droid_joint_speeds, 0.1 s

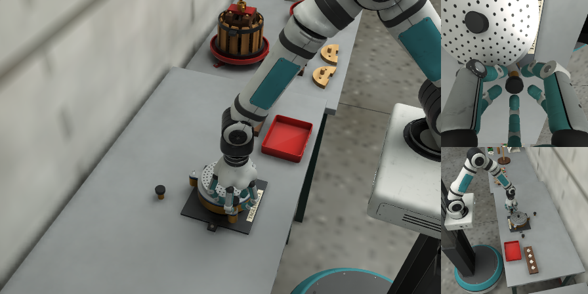R joints -22 34 119 0 27 -111, 474 173 114, 0 0 -100, -68 73 0, 45, tips 0 -31 146, 29 -10 147, 18 25 146, -18 24 146, -29 -9 146. Torso joints 833. Base. Camera 230 870 1010, 27 -67 -69, -92 -39 2

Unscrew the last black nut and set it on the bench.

[0.00, 0.00, -0.01, 0.01, 0.02, 2.00, 0.71, 0.000, 0.000, 0.000, 0.000, 0.000, 0.000, 0.000, 0.000, 0.000, 0.000, 0.000, 0.000, 0.000, 0.000, 0.000, 0.000, 0.000, 0.000, 0.00]
